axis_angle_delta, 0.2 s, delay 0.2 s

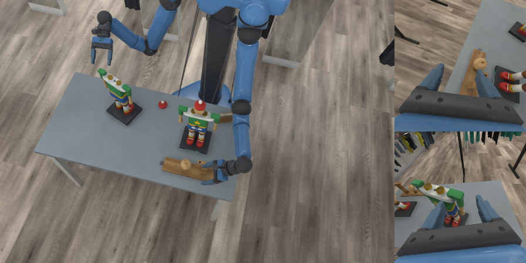R 464 -404 331, 80 36 -48, 41 -91 0, 72. L 694 327 202, 33 -64 -70, -89 -45 0, 75. Base. Camera 1176 459 1637, -42 -17 -89, -47 88 5

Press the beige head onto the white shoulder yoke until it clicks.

right position: 4.2 7.7 5.1; rotation: 0.10 -0.19 0.98 9.6
left position: 0.0 0.0 0.0
base: 0.0 0.0 0.0
